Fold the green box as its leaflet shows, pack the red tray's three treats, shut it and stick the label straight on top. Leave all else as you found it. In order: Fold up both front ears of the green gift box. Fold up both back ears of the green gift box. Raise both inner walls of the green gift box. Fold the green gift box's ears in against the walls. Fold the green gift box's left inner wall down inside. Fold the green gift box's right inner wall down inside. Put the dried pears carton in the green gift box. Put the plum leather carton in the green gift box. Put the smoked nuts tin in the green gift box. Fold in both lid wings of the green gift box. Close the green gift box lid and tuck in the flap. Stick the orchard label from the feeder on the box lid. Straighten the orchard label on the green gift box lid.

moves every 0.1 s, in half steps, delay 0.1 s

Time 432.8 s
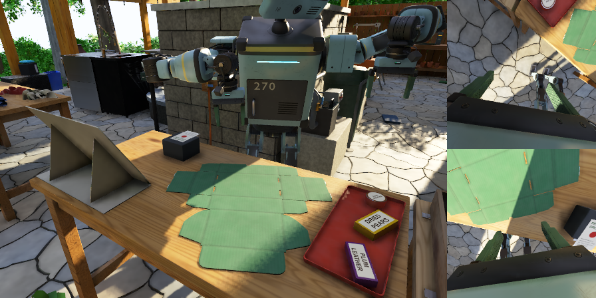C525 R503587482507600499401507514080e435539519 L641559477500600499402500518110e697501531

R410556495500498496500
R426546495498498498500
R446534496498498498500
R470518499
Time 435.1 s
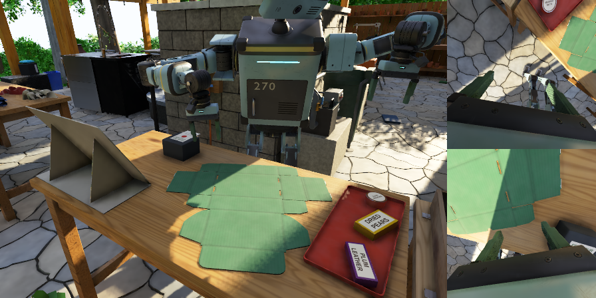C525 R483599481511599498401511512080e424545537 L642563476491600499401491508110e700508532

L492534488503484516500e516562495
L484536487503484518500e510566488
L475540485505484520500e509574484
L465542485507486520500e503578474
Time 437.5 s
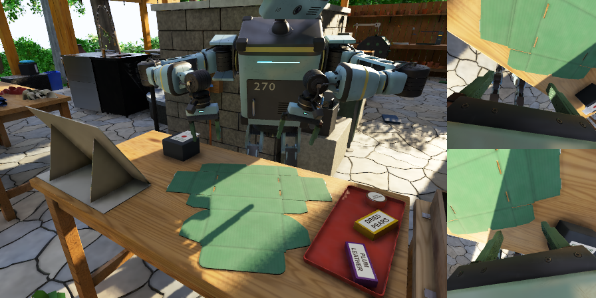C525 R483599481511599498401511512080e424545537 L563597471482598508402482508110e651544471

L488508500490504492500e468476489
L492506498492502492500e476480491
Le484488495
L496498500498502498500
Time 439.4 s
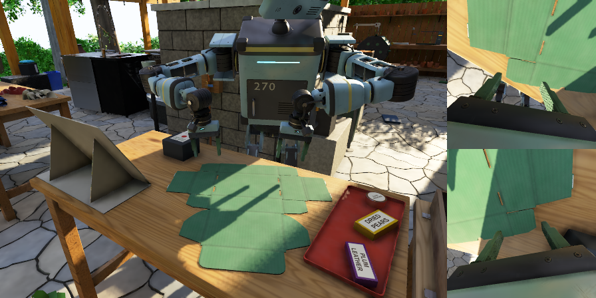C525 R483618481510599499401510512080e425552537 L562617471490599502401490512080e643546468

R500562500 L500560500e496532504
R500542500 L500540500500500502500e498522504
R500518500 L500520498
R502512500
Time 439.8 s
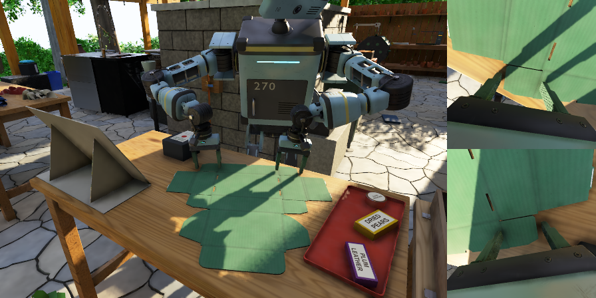C525 R483628481510600499401510512080e427557536 L562628471490599501401490512080e641553469

hold
hold
R514508499 L486508499
R526504497 L474506501
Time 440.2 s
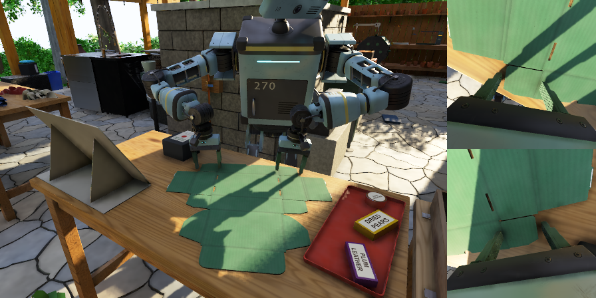C525 R483629481508600499401508512080e427557536 L562628471491600500401491512080e641553469

R532504495 L470504501
R524502495 L472504503
R520498497 L478498501
R518492497 L478492501
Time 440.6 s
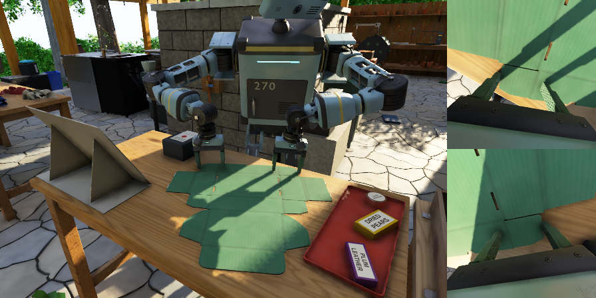C525 R486629481507600499401507513084e429558533 L559628471493600500401493511085e637553469

R510488498 L470488503
R504486500498498492505 L464486507
R506484502 L468482507502502508505
R516478501 L476476505
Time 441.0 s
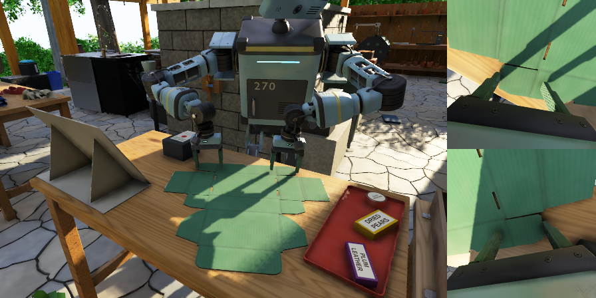C525 R484627481507600499401507513084e428557535 L557627471493600501401493511085e635553468

R524468497 L476466505
R530460497 L472458505
R538458495498498488500 L462456507502502512500e490480494
R542462496499498484490e500488492 L458460506501502514490
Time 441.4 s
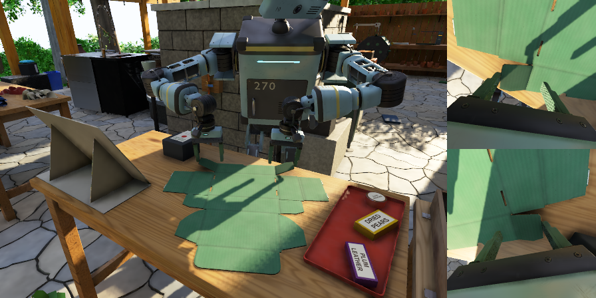C525 R486619480507600499401507513083e427555534 L554619471493600501401493511083e634550468

R534480497 L466478507501502514500
R524500499498498488462 L476498505502502512463
hold
hold
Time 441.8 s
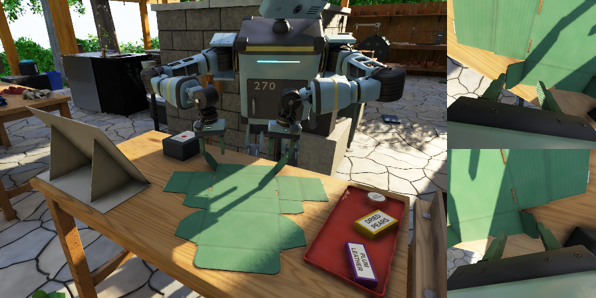C525 R489613480510600498401510513056e427552533 L551613471490600500401490511057e632546467

hold
R520528499 L482528503
R548532496500498488500 L454534508504502512500
R578542493501498484500 L426542511503502516500
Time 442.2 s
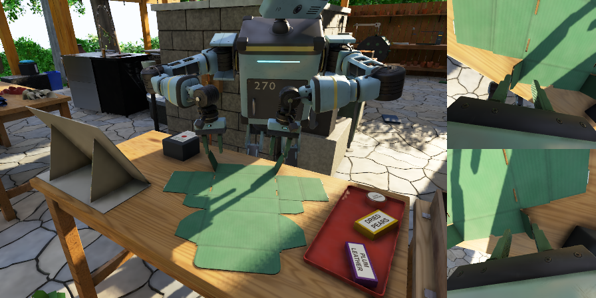C525 R490612480510599498401510513042e428552532 L549611472489599500401489511043e631545467

R578564491 L426566511
R552584494502500490500 L448586508
R520586499 L478590505
R524534495 L474534501
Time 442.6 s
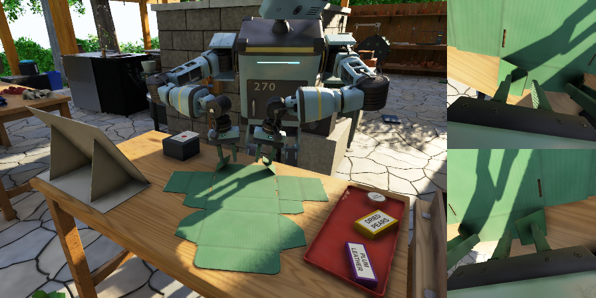C525 R504623478516599499402516512040e434559525 L536622473485599503402484512040e621553467

R516520503 L488520506
R508514500e504500496 L494516504
R502510498
R496498500 L502498498e504492498
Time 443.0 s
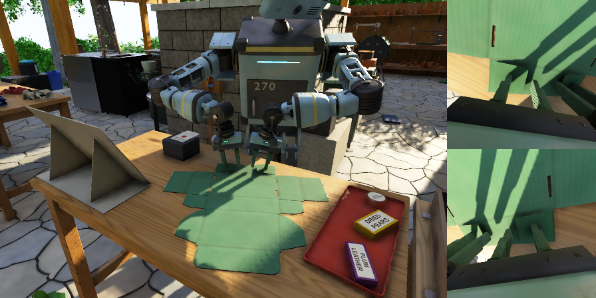C525 R507627478517599498402517512039e436562524 L533626474483599501402483512040e618557468

R478462501 L522462497e524470493
R456422504 L544424494e550452490
R442408508 L558408492e564446490
R440418510 L562420492e566452497
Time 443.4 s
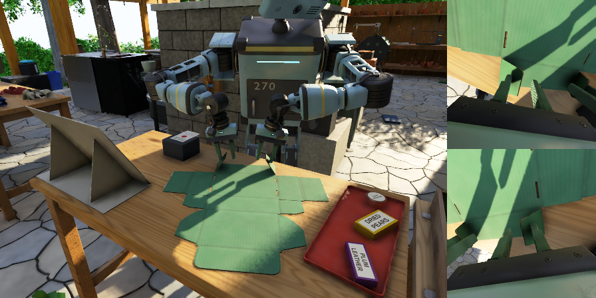C525 R500615479517598497402518512040e432557527 L540615473482598501402482512040e623551467

R460452506 L540452496
R486484499 L514482499
hold
hold
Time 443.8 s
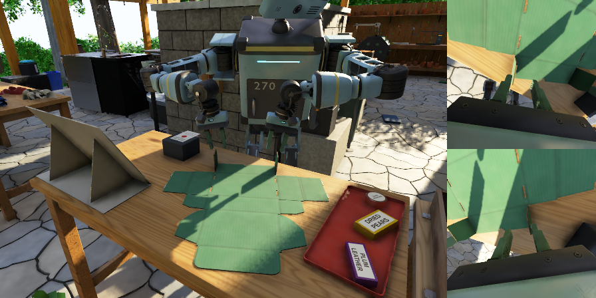C525 R493607480518598498402518512040e427550533 L547606472482598502402482512040e633544467

hold
hold
hold
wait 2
R487500469500500502540 L503500466500500498540
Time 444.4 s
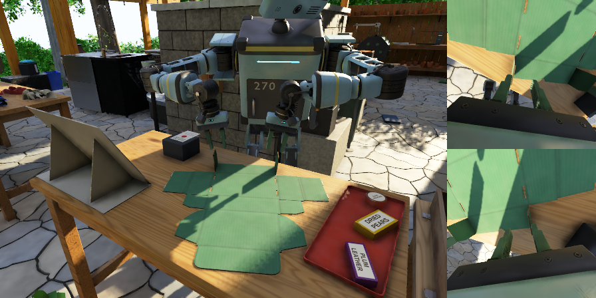C525 R493607479517598498402518512040e427550532 L547606472483598502402482512040e632544467

R474498437 L509498430
R465498413502500504500 L514496404500500496500
R462498402 L516498395
R460500398500500504500 L512500390498500496500e486494497
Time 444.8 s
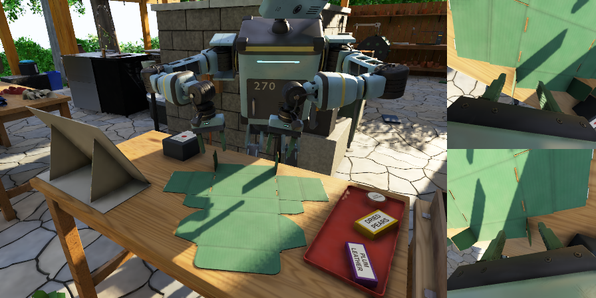C525 R489606468516599498402516512075e430550527 L548606460484599502402484512071e633544467

R460504396500500504500 L510504390e476494497
R464510397500500506500 L508508390498500496500e464500497
R466516397 L508516392e454508496
R472532407500500504500 L506532402498500496500
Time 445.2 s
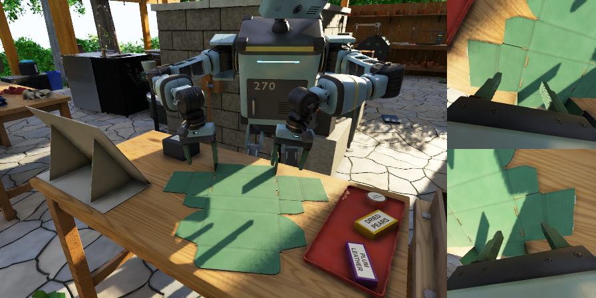C525 R480607446513599499402513512080e440550515 L551606436487599502402487512080e628543466

R475542417498500504500 L503542414498500496500
R482564441498500504500 L500562440
R489584470e549528476 L501584468
R496582490e532530489 L500582488
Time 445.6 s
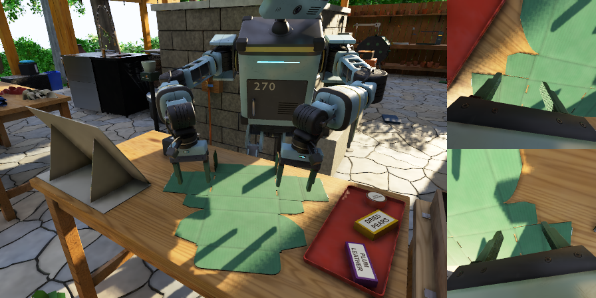C525 R475616428511599499401511512080e454553504 L552615418489599502401489512080e616548467

R498560496e520526495 L498562498
R508536500 L488536504
R522514497 L478512503
R530510497 L470508505
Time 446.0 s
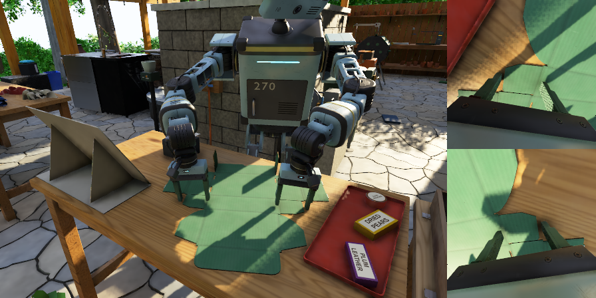C525 R474628427510599499401510512081e460558502 L552628416490599501401490512081e610555469

R530510497 L474506503
R528504497 L476502503
R526498497 L478496505
R526488497 L478486505
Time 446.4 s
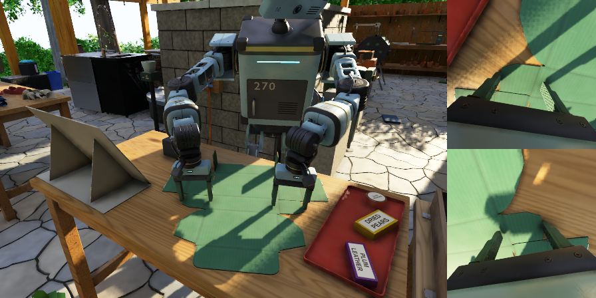C525 R476629427507600499401507513084e461558501 L550628416493600501401493511084e606555470

R526476497 L478474507500502508506
R530464497498498492506 L474462509
R534460497 L468458509
R540460498498498490500 L460458508502500510500
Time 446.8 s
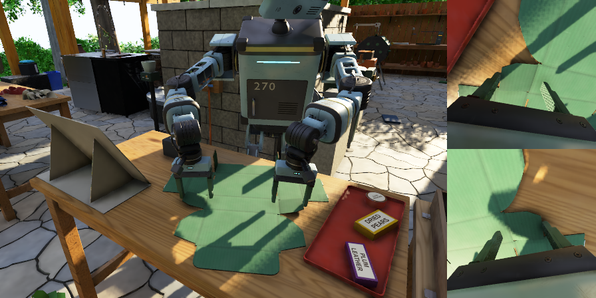C525 R477624427507600499401507513084e460556502 L550623416493600500401493511084e608553469

R548462496499498486490 L454460510501500514490
R542476496 L460474510503502514500e496486498
R534496497500498488463 L470496509504502512462
hold
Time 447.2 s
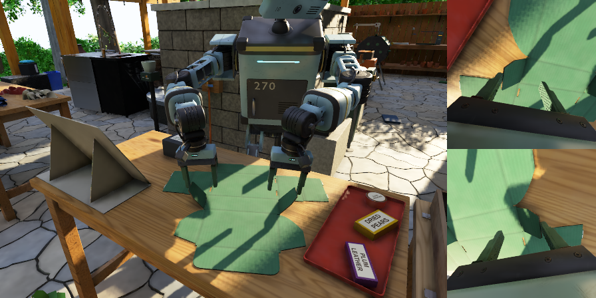C525 R482614426509600498401510513076e459552501 L545614417489599500401489511076e606548468

hold
hold
R514532501
R536538497500498490500 L462534509504502508500
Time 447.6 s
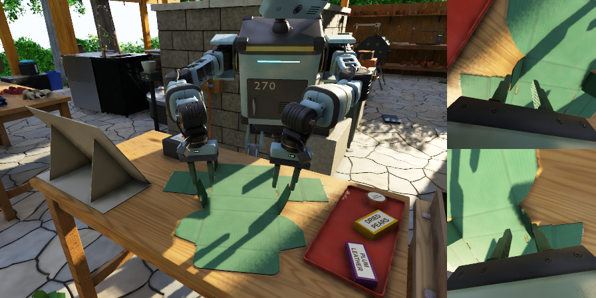C525 R483612426510599498401511513042e459551501 L544611417488599500401488511042e606547468

R570544495501498486500 L427540513504502512500
R582562493503498486500e536530489 L415558515504502512500
R560584494504500490500e534536491 L434582511
R524590499e524538499 L464592507
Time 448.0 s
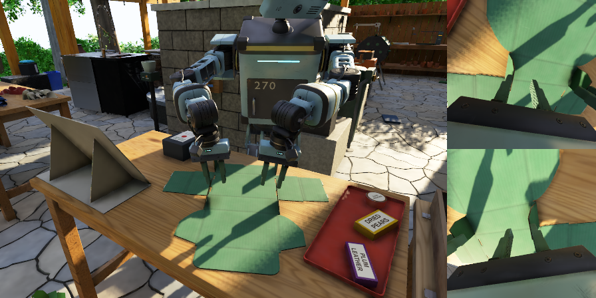C525 R495612424516599497402516511035e465552498 L533611418483599500402483512035e596548471

R528540493 L470550499
R520520501 L484518503
R514524505 L494516506
R506524502 L496512498e477502515
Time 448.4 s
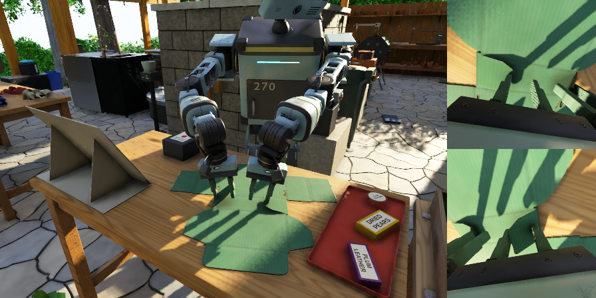C525 R499624424516599497402517512042e469558497 L527624419483599502402483512040e580554479

R504524504502500498507 Le488500508
R500514504 L502500494e525500485
R492500504 L510488494e568496461
R486488505 L516476497e574490459
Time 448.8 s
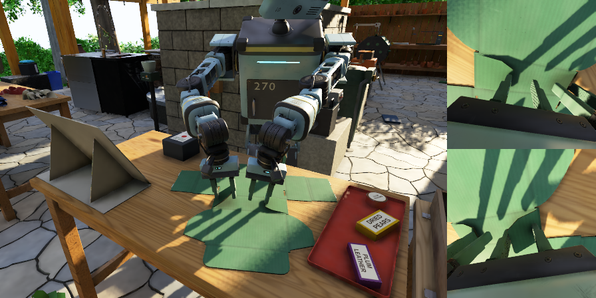C525 R500624424515599497402516512043e469558497 L527625420483599502402483512040e580554480

R482478505 L518470501
R484472505 L516470501
R484472503 L516472501
R480468501 L520468499
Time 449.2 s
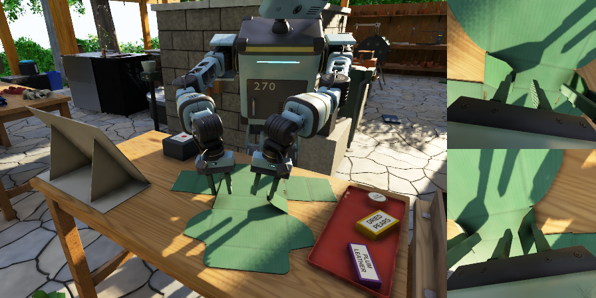C525 R496620424517599498402517512040e466556499 L531619419483599501402483512040e593552473

R462448503 L538448495
R446432506 L554432494
R462450507 L540452496
R488484504 L514486501
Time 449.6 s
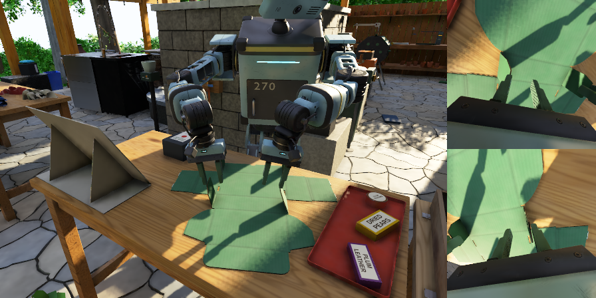C525 R489609425517599498402517513040e459551500 L538608418483598501402483512040e605546468

hold
hold
hold
hold
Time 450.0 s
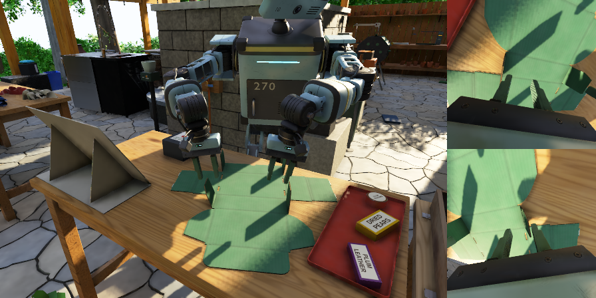C525 R487607425517598498402517513040e458550501 L540606418483598502402483512040e607545467

hold
R492510508 L470512509
R487522516500502500500 L445528516500502500500
R489536514 L453566514
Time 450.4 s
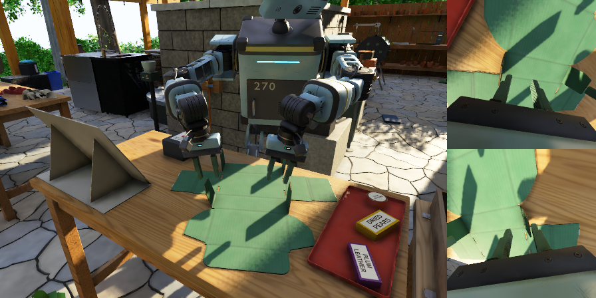C525 R487607426517599498402517512040e458550501 L538606418482598502402482512040e605546468

R500544504 L482598503e457546520
R506540498 L500596500e467544519
R508530498 L502566498e475532517
R514514499 L498534500e486518511
